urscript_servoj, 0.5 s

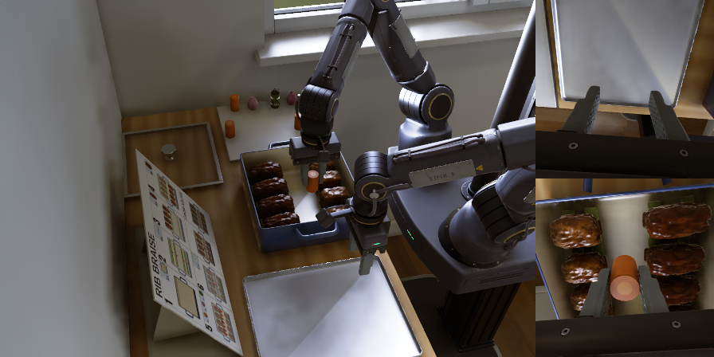R joints -10 31 26 102 -33 66 -38, 409 -51 1018, 0 0 -100, 100 -1 0, 28. L joints 7 10 16 108 -25 67 19, 392 228 1053, 0 0 -100, -1 -100 0, 53. Torso joints 537. Base. Camera 729 889 1946, -16 -71 -68, -98 22 0
servoj([-0.1727, 0.5413, 0.4472, 1.7818, -0.5734, 1.1473, -0.6630]) # right
rq_move(190) # right
servoj([0.1205, 0.1756, 0.2721, 1.8933, -0.4333, 1.1680, 0.3312]) # left
rq_move(133) # left
set_torso([0.537])
set_base([0.000, 0.000, 0.0000])

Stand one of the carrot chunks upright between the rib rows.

servoj([-0.2802, 0.6507, 0.4407, 1.7212, -0.5962, 1.1316, -0.5518]) # right
rq_move(201) # right
servoj([0.1209, 0.1750, 0.2721, 1.8938, -0.4321, 1.1679, 0.3304]) # left
set_base([0.000, 0.000, 0.0001])
